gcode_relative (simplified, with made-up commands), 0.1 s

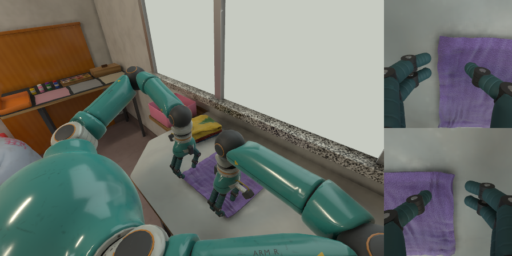R 387 -163 63, -1 1 -100, -100 -1 1, 45, tips 0 -31 146, 12 31 147, -12 31 147. L 392 38 58, 0 0 -100, 100 0 0, 46, tips 0 32 145, 12 -31 147, -12 -31 147. Base. Camera 105 -401 598, 50 66 -56, 77 -64 -8

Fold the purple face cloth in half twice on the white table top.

T1 G91 G1 X1.1 Y0.8 Z1.5 A0.0 B0.0 C-0.4 S44.0
T2 G91 G1 X1.6 Y-0.9 Z1.3 A0.0 B0.0 C0.0 S41.2
